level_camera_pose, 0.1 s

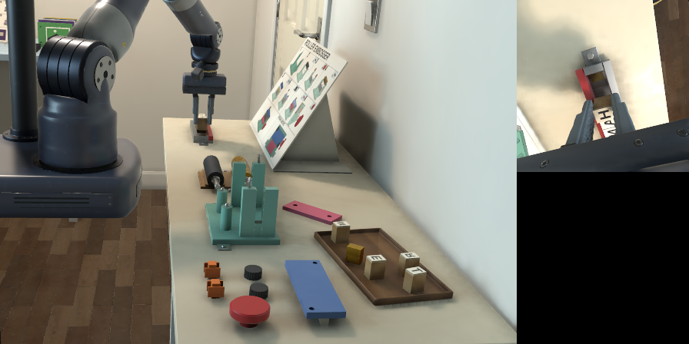R -118 438 1717, 0 100 0, -99 0 -15, 25. Base. Camera 490, 2 32 95, 100 -7 0
R471610679500600500401500485025 B500500500

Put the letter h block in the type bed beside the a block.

R471612680500600500401500485001
